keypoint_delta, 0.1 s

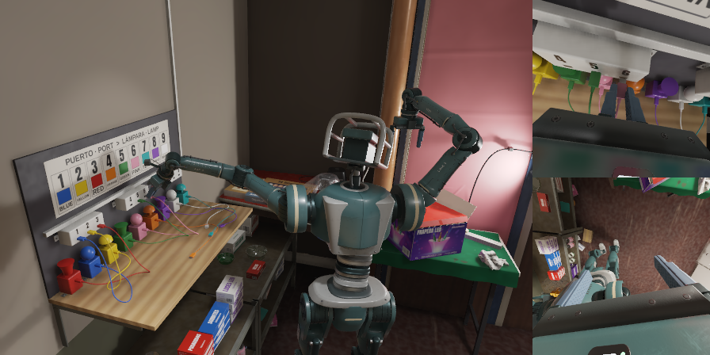R 598 413 1504, 0 100 0, 100 0 3, 110. L -504 628 1458, -57 80 19, 32 0 95, 16. Base. Camera 827, 0 35 94, 100 0 0

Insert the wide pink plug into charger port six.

R500500500 L496501501495500485505500515 B500500500
